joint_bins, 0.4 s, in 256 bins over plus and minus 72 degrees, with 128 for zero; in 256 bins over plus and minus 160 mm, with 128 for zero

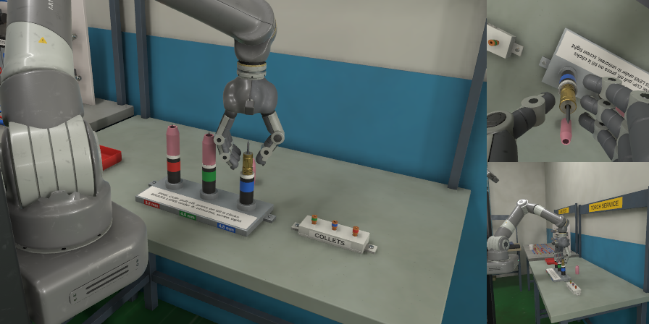R joints -65 43 -83 117 26 78 172, 512 14 147, 0 0 -100, -59 81 0, 34, tips 0 -30 176, 30 28 178, 0 28 178, -30 28 178. Torso joints 716. Camera -243 -601 570, 70 58 -41, 65 -76 3

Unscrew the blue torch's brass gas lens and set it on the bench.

128 130 126 128 129 130 125 41 128 132 128 128 124 128 128 124 128 128 124 128 128
